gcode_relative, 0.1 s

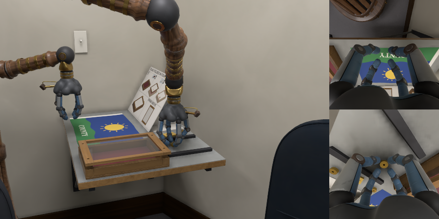R 457 -638 26, 0 0 -100, -59 80 0, 37, tips 0 -29 179, 27 0 179, 0 28 178, -28 0 178. L 428 -135 110, 0 0 -100, 14 99 0, 39, tips 0 30 179, 29 0 179, 0 -29 179, -30 0 179. Base. Camera -886 -980 587, 92 26 -29, 28 -96 1

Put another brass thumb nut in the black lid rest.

T1 G91 G1 X0.0 Y0.0 Z0.0 A0.0 B0.0 C0.0 S39.3
T2 G91 G1 X0.0 Y0.0 Z0.0 A0.0 B0.0 C0.0 S39.8
